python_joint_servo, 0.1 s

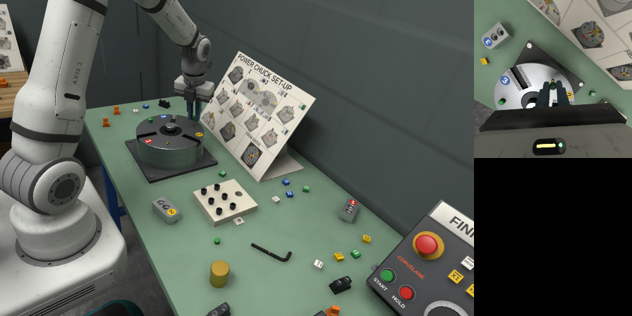R joints -23 20 111 1 45 -14, 513 200 988, 6 5 -100, 60 -80 0, 13. Torso joints 493. Base. Camera 29 -556 1474, 55 60 -58, 79 -61 12
arm.servo_j([-0.409, 0.355, 1.931, 0.024, 0.780, -0.251])
arm.gripper.move(0.013)
torso.move(0.493)
base.move(0.000, 0.000, 0.000)

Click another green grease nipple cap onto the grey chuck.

arm.servo_j([-0.409, 0.360, 1.930, 0.024, 0.776, -0.251])
arm.gripper.move(0.000)
